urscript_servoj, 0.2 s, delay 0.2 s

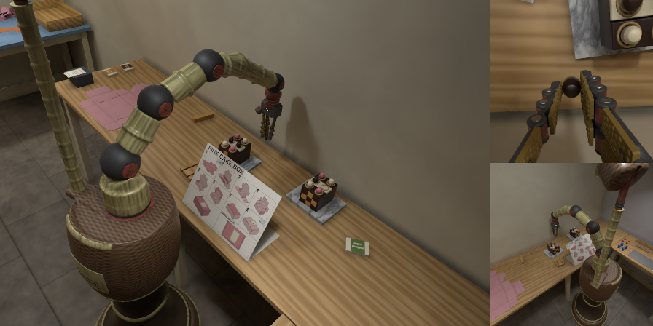R joints 13 42 20 59 0 58 1, 760 -163 188, 0 1 -100, 23 97 0, 23. Torso joints 312. Base. Camera -531 -789 1222, 66 38 -65, 54 -84 7
servoj([0.2236, 0.7407, 0.3544, 1.0315, 0.0061, 1.0135, 0.0102])
rq_move(210)
set_torso([0.312])
set_base([0.000, 0.000, 0.0000])

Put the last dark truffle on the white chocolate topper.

servoj([0.3644, 0.7598, 0.3440, 1.0100, -0.0007, 1.0272, -0.1264])
rq_move(215)
set_base([0.000, 0.000, -0.0003])
